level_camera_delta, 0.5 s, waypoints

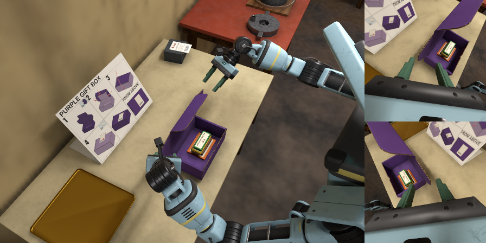R 122 875 864, -60 70 -39, -60 -7 79, 55. L -61 880 510, -1 69 72, 100 6 -5, 54. Base. Camera 1107, 0 80 60, 100 0 0

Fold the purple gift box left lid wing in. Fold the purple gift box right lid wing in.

R487516493498501498500 L494515517498501497500 B500500500
